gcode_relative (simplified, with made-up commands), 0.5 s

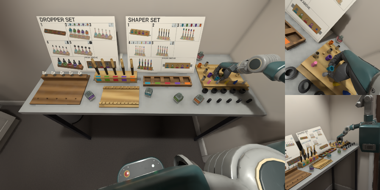R 444 -563 35, 0 0 -100, 100 -10 0, 13, tips 15 33 125, 24 60 126, 6 62 126, -10 40 66, -22 39 59. Base. Camera 120 -24 533, 54 -13 -83, -25 -97 0

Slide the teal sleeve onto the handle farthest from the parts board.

G91 G1 X2.4 Y7.4 Z30.4 A0.0 B0.0 C0.0 S0.0
M100 (thumb) -0.1 1.9 0.0
M100 (index) 0.0 -1.1 -0.6
M100 (middle) 0.3 -1.7 -0.4
M100 (ring) 0.1 -0.8 -3.7
M100 (little) 1.1 1.0 -3.0
